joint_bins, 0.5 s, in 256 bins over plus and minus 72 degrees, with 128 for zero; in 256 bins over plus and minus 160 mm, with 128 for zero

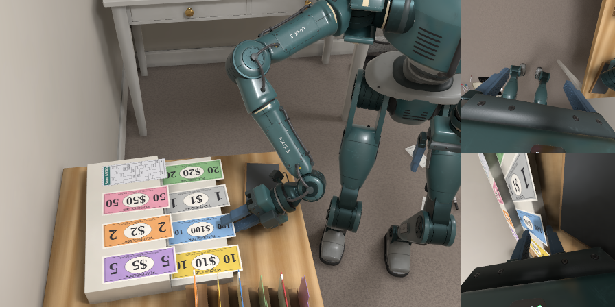R joints 83 48 -122 95 32 -93 46, 498 -440 815, 31 -80 -51, -18 47 -86, 33. L joints 98 12 -84 93 99 -97 82, 416 -17 1018, 0 0 -100, 0 -100 0, 110. Torso joints 365. Base. Camera 1140 -305 1809, -65 -13 -75, -20 98 0

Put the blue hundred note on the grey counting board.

128 128 128 128 128 128 128 0 128 128 128 128 128 128 128 255 128 128 128 128
